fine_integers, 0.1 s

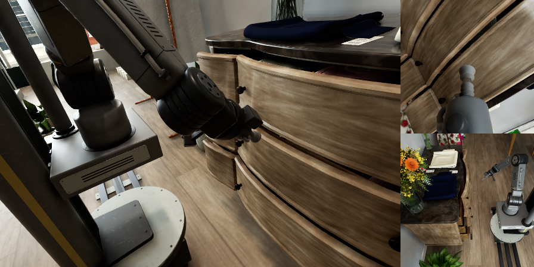R 313 -377 520, 72 13 -68, 24 87 43, 40. Base. Camera 51 -659 768, 38 77 -51, 85 -51 -14
31294,-37685,51950,5178,22910,4029,4000,0,0,0

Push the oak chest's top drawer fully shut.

35607,-37291,51859,5798,21311,4444,4000,-1,5,0
